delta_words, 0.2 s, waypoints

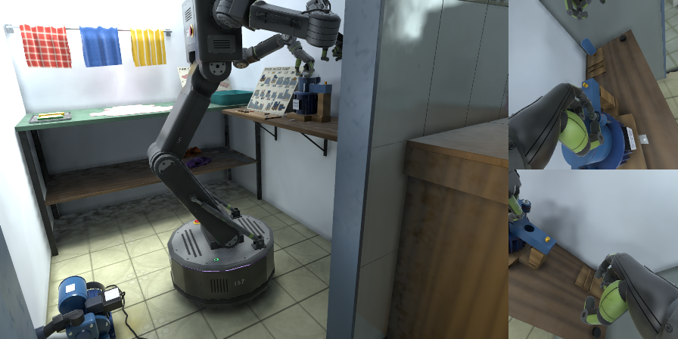R 322 -9 1332, 1 100 0, 87 0 50, 23, tips 17 21 106, 17 73 107, 6 44 74, -10 40 66, -21 39 60. L 246 58 1577, -1 100 1, -76 -1 64, 8, tips 18 -30 106, 18 -63 107, 6 -43 66, -10 -40 59, -22 -39 54. Base. Camera 1027, -1 32 95, 100 3 0

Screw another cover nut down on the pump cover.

R right 0 open 1t500500500i500501500m500500500r500500500l500500500 L right 0 ccw 26 close 1t500499500i500501500m500500502r500500501l500500500 B500500500
